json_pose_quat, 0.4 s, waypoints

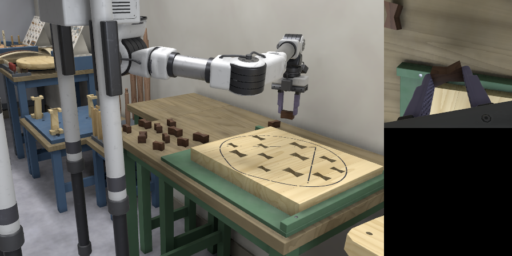R 756 -176 106, 1 -1 -100, 39 -92 1, 41. Base. Camera -272 -1023 485, 56 76 -33, 81 -59 0
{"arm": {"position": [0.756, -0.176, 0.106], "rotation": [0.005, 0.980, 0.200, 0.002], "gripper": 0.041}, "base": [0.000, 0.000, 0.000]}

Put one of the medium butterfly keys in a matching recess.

{"arm": {"position": [0.652, -0.306, 0.106], "rotation": [0.000, 0.993, 0.117, -0.002], "gripper": 0.031}}
